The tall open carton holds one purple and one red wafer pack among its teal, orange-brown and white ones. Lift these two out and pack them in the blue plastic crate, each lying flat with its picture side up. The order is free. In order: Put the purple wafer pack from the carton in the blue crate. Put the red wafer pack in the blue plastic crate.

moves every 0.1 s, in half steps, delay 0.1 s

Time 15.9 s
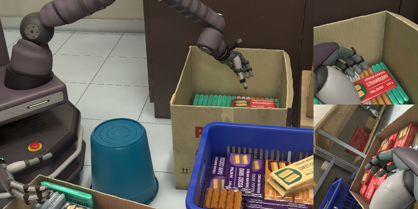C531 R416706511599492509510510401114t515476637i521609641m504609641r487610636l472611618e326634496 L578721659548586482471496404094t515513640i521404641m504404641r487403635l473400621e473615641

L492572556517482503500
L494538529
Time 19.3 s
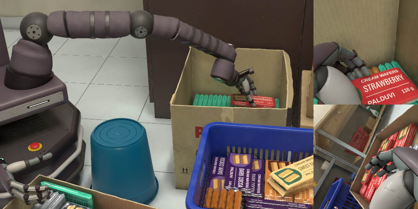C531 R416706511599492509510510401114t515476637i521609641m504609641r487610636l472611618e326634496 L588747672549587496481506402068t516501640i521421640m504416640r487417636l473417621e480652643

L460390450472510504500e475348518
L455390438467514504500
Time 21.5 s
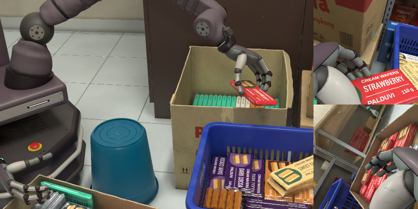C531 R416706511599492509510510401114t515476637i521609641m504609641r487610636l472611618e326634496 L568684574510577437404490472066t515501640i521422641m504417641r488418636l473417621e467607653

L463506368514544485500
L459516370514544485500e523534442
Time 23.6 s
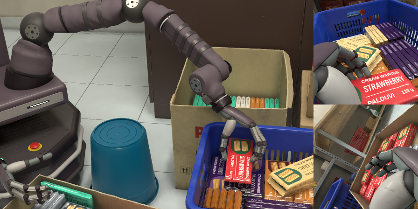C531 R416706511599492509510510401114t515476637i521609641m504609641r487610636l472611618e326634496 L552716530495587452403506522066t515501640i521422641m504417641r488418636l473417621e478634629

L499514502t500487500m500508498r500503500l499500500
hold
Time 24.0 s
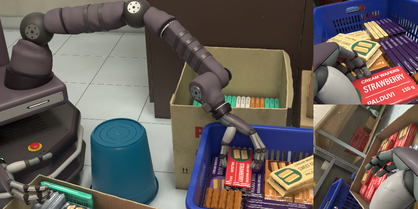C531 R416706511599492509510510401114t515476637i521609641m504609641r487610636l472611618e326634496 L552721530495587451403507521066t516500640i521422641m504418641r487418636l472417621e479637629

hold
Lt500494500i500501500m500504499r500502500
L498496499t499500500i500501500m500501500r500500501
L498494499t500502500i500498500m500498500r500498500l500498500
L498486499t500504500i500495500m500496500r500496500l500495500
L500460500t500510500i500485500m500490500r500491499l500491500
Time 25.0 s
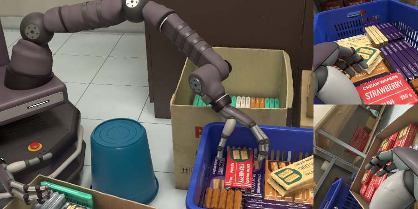C531 R416706511599492509510510401114t515476637i521609641m504609641r487610636l472611618e326634496 L552712530495587451402507521107t515519639i521397640m503397641r487398636l472396621e478631630

L462394521490488505500
L447396529486484508500
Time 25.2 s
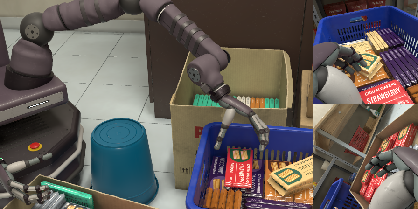C531 R416706511599492509510510401114t515476637i521609641m504609641r487610636l472611618e326635496 L551703531495586450402506519110t515521639i521395641m503395641r487395636l473395621e476624631

L439400536483480509500
L433402537482478510500
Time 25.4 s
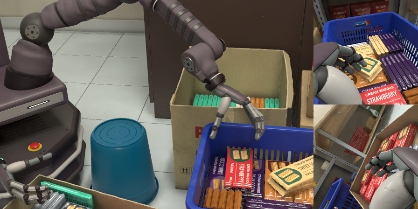C531 R416706511599492509510510401114t515476637i521609641m504609641r487610636l472611618e326634496 L547695533496584446401505515110t515521639i521395641m503395641r487395636l472393620e473615634

L436408536482478510500
L453434528486484508500
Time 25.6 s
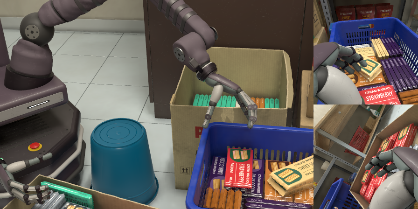C531 R416706511599492509510510401114t515476637i521609641m504609641r487610636l472611618e326634496 L542687536498581442400503508110t515521639i521395641m503395641r487395636l472393620e467604636

hold
L490488505
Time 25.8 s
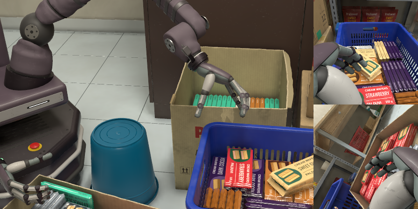C531 R416706511599492509510510401114t515476637i521609641m504609641r487610636l472611618e326634496 L537679538499578438400501502110t515521639i521395641m503395641r487395636l472393620e462596638

hold
hold
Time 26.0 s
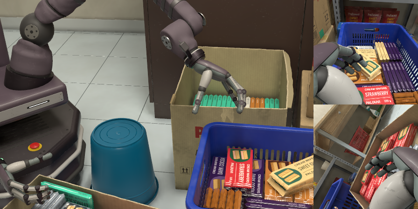C531 R416706511599492509510510401114t515476637i521609641m504609641r487610636l472611618e326635496 L536678539499577437400500501110t515521639i521395641m503395641r487395636l472393620e460595638

hold
hold
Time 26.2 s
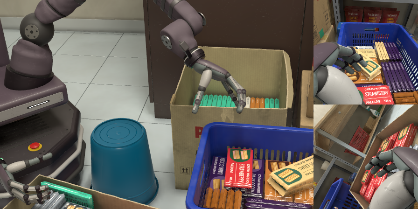C531 R416706511599492509510510401114t515476637i521609641m504609641r487610636l472611618e326634496 L536678539499577437400500501110t515521639i521395641m503395641r487395636l472393620e460595638

hold
hold
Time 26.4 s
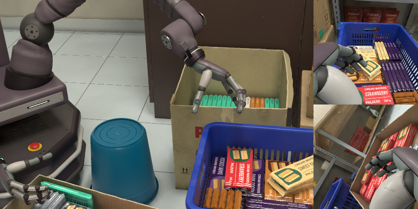C531 R416706511599492509510510401114t515476637i521609641m504609641r487610636l472611618e326634496 L536678539499577437400500501110t515521639i521395641m503395641r487395636l472393620e461595639

hold
hold
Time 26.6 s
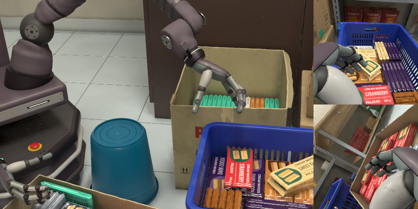C531 R416706511599492509510510401114t515476637i521609641m504609641r487610636l472611618e326634496 L536678539499577437400500501110t515521639i521395641m503395641r487395636l472393620e461595639

hold
hold
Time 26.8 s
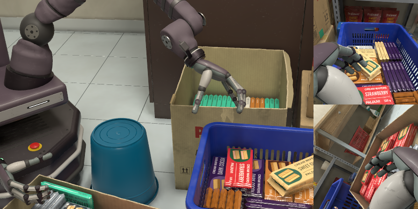C531 R416706511599492509510510401114t515476637i521609641m504609641r487610636l472611618e326634496 L536678539499577437400500501110t515521639i521395641m503395641r487395636l472393620e461595639

done
